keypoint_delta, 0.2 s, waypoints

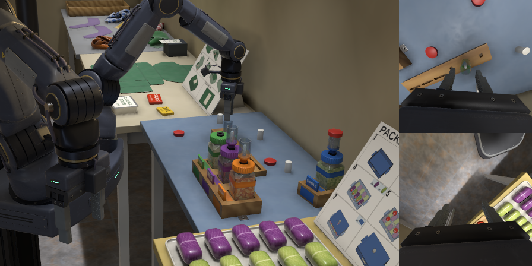R -185 505 786, 0 100 0, 47 0 88, 76. L 120 636 1693, 0 100 0, 21 0 98, 46. Base. Camera 742, 1 39 92, 100 -3 0

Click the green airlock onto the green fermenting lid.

R500500500 L500511500 B500500500
